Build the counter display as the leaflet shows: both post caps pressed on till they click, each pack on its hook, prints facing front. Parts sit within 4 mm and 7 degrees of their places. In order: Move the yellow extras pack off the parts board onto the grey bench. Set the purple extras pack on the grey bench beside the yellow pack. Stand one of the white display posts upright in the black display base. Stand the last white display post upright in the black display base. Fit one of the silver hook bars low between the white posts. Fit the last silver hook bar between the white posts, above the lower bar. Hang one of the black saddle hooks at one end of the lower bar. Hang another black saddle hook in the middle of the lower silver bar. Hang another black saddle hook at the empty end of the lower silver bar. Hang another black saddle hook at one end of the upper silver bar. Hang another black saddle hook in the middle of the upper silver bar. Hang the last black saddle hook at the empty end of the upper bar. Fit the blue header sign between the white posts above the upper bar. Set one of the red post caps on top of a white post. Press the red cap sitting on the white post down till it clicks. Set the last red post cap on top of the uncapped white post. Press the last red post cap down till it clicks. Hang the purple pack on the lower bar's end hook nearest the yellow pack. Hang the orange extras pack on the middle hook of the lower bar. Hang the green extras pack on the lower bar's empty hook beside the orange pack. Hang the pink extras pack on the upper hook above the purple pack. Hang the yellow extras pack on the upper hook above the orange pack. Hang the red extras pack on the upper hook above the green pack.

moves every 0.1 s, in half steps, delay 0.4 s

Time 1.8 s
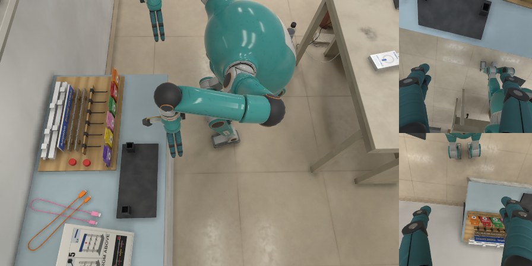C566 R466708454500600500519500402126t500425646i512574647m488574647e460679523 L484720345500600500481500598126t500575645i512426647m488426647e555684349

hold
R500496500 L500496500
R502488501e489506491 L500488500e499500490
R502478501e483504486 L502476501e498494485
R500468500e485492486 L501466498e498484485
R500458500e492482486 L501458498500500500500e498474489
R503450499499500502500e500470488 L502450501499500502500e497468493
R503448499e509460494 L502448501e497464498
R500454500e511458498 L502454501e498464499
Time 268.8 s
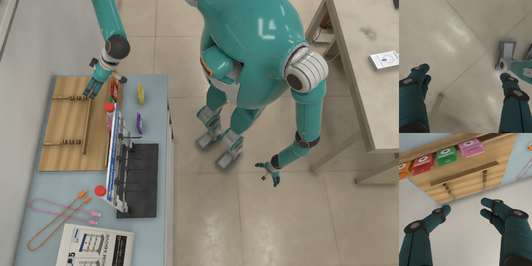C566 R407729395438578489495482402055t500464646i512536646m488536647e424670473 L606892359500600500432500574126t500575645i512426647m488426647e614759361

hold
hold
hold
B499502499
B498506498
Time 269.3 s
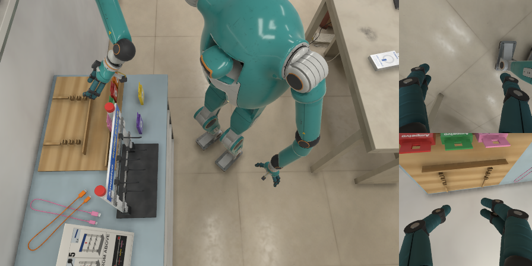C566 R404733398432571483510486402055t500464646i512536646m488536647e424671477 L606892359500600500432500574126t500575645i512426647m488426647e614759361

B498511496
B497515494
B496520492
R500500500 B495523491
B494527490
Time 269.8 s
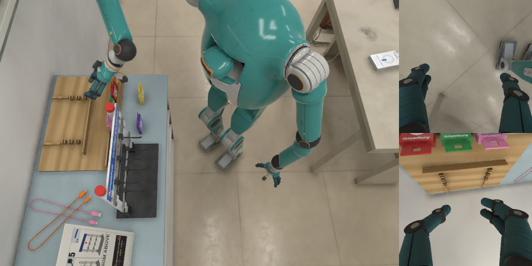C566 R406734398432571483509486401055t500464646i512536646m488536647e426671476 L608892358500600500433500574126t500575645i512426647m488426647e615759359

B494529489
B494532488
B493534487
B492535486
B492537486
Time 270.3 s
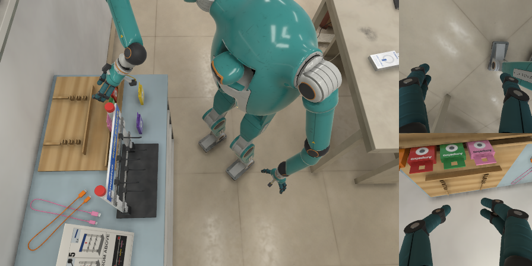C566 R416734395431571486506486401055t500464646i512536646m488536647e439671473 L616892347500600500435500576126t500575645i512426647m488426647e623759349

B493537486
B493538486
B492536486
B492535486
B493534487
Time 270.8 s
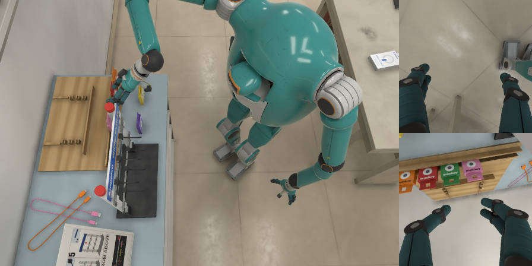C566 R430733390430571489501486401055t500464646i512536646m488536647e457671466 L628892332500600500439500580126t500575645i512426647m488426647e635759333

B494532488
B494529489
B495525490
B495522491
B496519493
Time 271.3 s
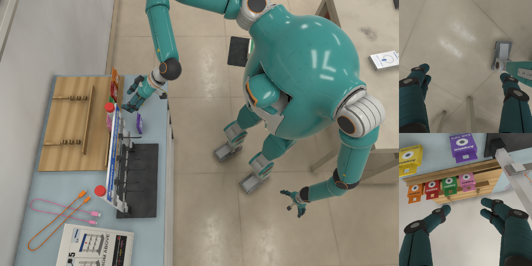C566 R444733384430571493496486401055t500464646i512536646m488536647e475671459 L638892316500600500444500583126t500575645i512426647m488426647e646759317

B497515495
B498510496
B498506498
hold
hold
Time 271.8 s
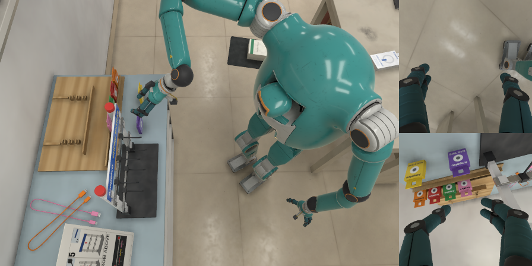C566 R452733380430571495493486401055t500464646i512536646m488536647e485671454 L644892306500600500446500584126t500575645i512426647m488426647e651759307

hold
hold
hold
R499524504
R498550508
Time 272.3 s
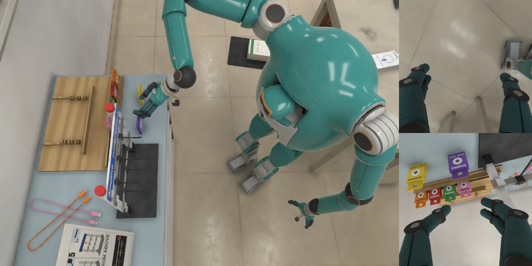C566 R453734379430571495492486401055t500464646i512536646m488536647e487671454 L645892305500600500446500584126t500575645i512426647m488426647e652759306

R496570507
R493576504499500502500
R493570504
R495556503
R496530501
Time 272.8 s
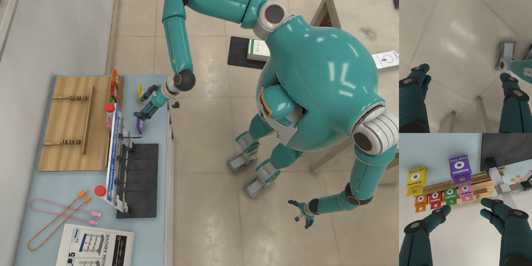C566 R452743380430571495492486401055t500464646i512536646m488536647e486676453 L645892305500600500446500584126t500575645i512426647m488426647e652759306

hold
R500500500
hold
R500500500
hold
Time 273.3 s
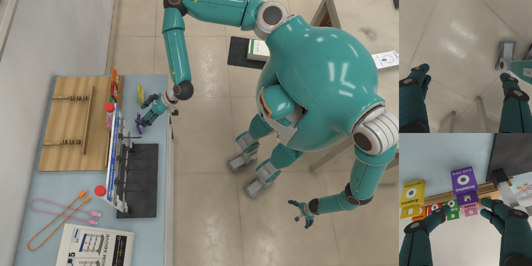C566 R451755381429571495492485401055t500464646i512536646m488536647e486684452 L645892305500600500446500584126t500575645i512426647m488426647e652759306

hold
hold
R487512494500504500500e496502484
R476522489500506500500
R476526491
R480522496
R488512498
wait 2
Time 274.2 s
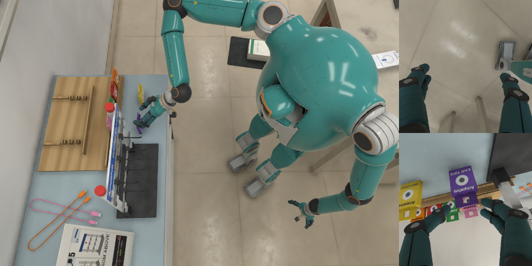C566 R448758379429571497490485402055t500464646i512536646m488536647e485685449 L645892305500600500446500584126t500575645i512426647m488426647e652759306

hold
Rt500506500i500497501
hold
hold
Rt500504500i500496500
Ri500496500
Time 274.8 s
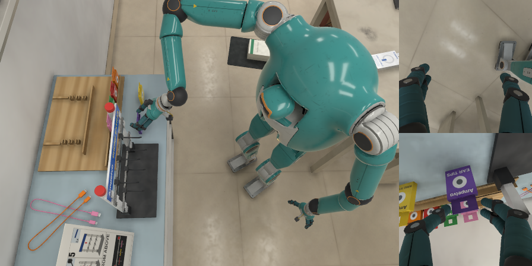C566 R446760379429571497490485402055t500464646i512536646m488536647e485686448 L645892305500600500446500584126t500575645i512426647m488426647e652759306

Ri500496500
Rt500502499i500495499
hold
Ri500495499
Rt500503499
